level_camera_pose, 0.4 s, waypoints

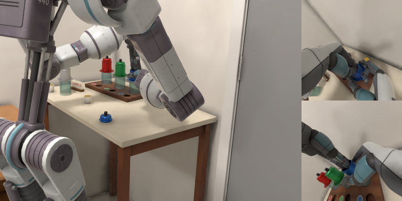R -54 466 1899, -61 25 75, 78 0 63, 37, tips 22 18 153, 22 97 155, 8 54 93. L -60 424 1901, 5 100 0, 15 0 -99, 1, tips 22 -46 153, 34 -65 155, 9 -70 154. Base. Camera 581, 1 30 95, 100 -4 0
R486616725439525575578500563037t500500500i500500500m500500500 L485606725505600500515500401001t500500500i500500500m500500500 B500500500

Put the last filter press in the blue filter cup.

R486617725439525575578500563032t500501500i501491500 L485607725499600499495499400000t502487497i499506498m499506498
